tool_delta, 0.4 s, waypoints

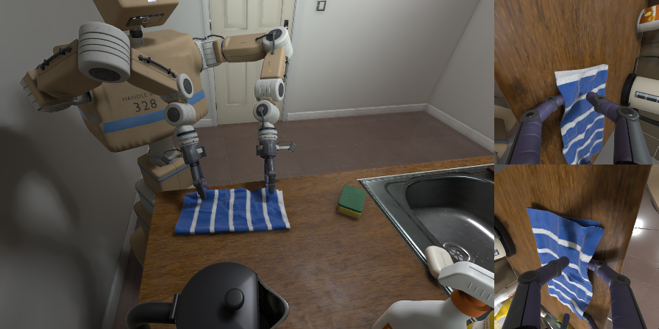R -122 514 503, 26 83 -50, -6 53 85, 20, tips 0 -19 146, 0 17 146. L 75 513 523, 5 72 -70, 5 -70 -72, 26, tips 0 23 146, 0 -20 146. Camera 540, 1 63 78, 100 -1 0

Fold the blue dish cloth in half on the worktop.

R500498500500500500502t500500500i500502500 L499502500500500500506t500501501i500495501
